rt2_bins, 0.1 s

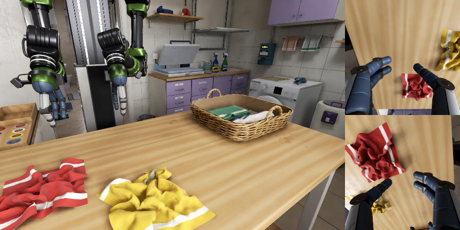R 499 -218 1054, 0 2 -100, -97 26 0, 46, tips 0 -31 145, 12 31 146, -12 31 146. L 502 -17 1054, 0 -1 -100, 100 -8 0, 46, tips 0 32 146, 12 -31 147, -12 -31 147. Base. Camera 1123 -159 1263, -81 46 -36, 50 87 0

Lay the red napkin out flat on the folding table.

0 129 118 126 129 128 124 163 128 128 128 128 128 128 128 128 128 129 116 126 127 128 127 161 128 128 128 128 128 128 128 128 128 128 128 128
